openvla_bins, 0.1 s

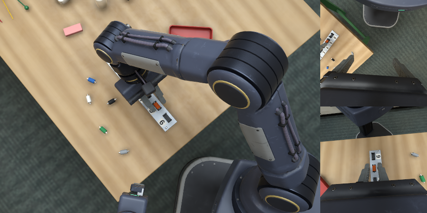R -10 -9 875, 37 55 75, -76 64 -9, 23. L -53 224 690, 1 15 99, -16 98 -14, 110. Camera 1713, 0 -14 -99

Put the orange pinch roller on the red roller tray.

128 128 128 128 128 128 53 128 128 128 128 128 128 255
